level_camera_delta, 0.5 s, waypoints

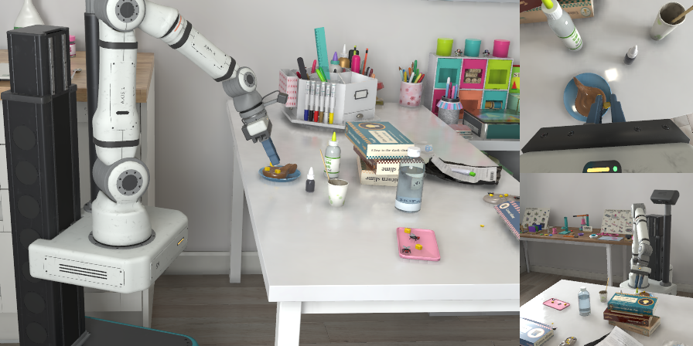R 64 600 1876, 44 90 -3, -7 0 -100, 14. Base. Camera 662, 1 32 95, 100 -4 0

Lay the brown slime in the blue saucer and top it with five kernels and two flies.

R499504519501499500497 B500500500
